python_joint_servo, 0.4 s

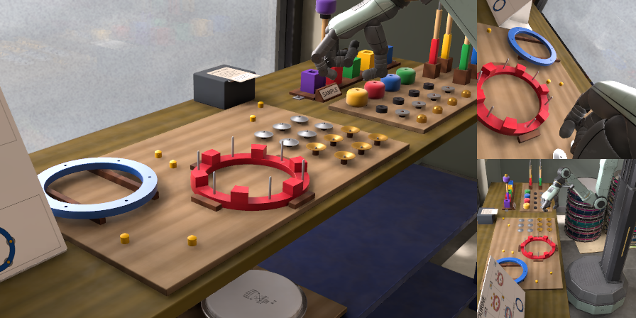R joints -1 -3 138 19 -102 -23, 454 89 964, 0 0 -100, 84 55 0, 28, tips 22 24 129, 22 89 130, 8 53 90, -13 48 80. Torso joints 674. Camera -97 1175 1320, 55 -74 -40, -80 -60 1
arm.servo_j([-0.016, -0.061, 2.412, 0.337, -1.775, -0.394])
arm.gripper.move(0.028)
arm.move_thumb(0.022, 0.024, 0.129)
arm.move_index(0.022, 0.089, 0.130)
arm.move_middle(0.008, 0.053, 0.090)
arm.move_ring(-0.013, 0.048, 0.080)
torso.move(0.674)

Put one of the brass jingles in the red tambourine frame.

arm.servo_j([-0.016, -0.050, 2.422, 0.339, -1.795, -0.386])
arm.move_middle(0.008, 0.052, 0.090)
torso.move(0.632)
